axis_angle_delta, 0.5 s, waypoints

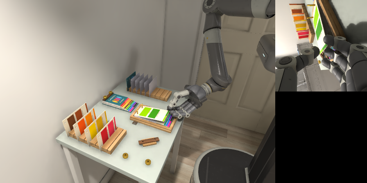R 472 161 64, 69 61 -38, -37 -15 -92, 9, tips 0 -15 176, 30 13 178, 0 17 178, -30 13 178. Base. Camera 369 869 599, 32 -79 -53, -93 -37 -1

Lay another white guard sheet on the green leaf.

position: -1.4 -1.6 1.8; rotation: -0.47 -0.61 0.64 6.6; gripper: 0.7; thumb: 0.0 0.0 0.0; index: 0.0 0.1 0.0; middle: 0.0 -0.3 0.0; ring: 0.0 0.1 0.0
base: 0.0 0.0 0.0
